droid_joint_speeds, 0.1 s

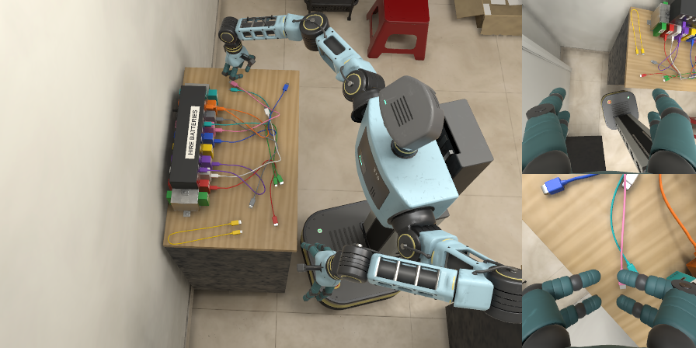R joints 39 78 -53 57 94 -82 -61, 366 -611 859, -11 14 -98, 80 60 0, 17, tips 19 -17 109, 19 17 109, -19 17 109, -19 -17 109. L joints 23 140 0 139 -35 53 -71, 344 226 1154, 29 -21 -93, -21 -97 15, 112, tips 19 66 131, 19 -66 131, -19 -66 131, -19 66 131. Torso joints 728. Base. Camera 522 477 2435, -8 -39 -92, -97 22 -1

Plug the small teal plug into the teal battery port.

[0.52, -0.53, -0.02, -0.91, -0.42, -0.22, -0.47, 0.84, 0.000, 0.000, 0.000, 0.000, 0.000, 0.000, 0.000, 0.000, 0.000, 0.000, 0.000, 0.000, 0.05, 0.00, -0.02, 0.02, 0.00, 0.01, 0.00, 0.00, 0.000, 0.000, 0.000, 0.000, 0.000, 0.000, 0.000, 0.000, 0.000, 0.000, 0.000, 0.000, 0.000, 0.000, 0.000, 0.00]
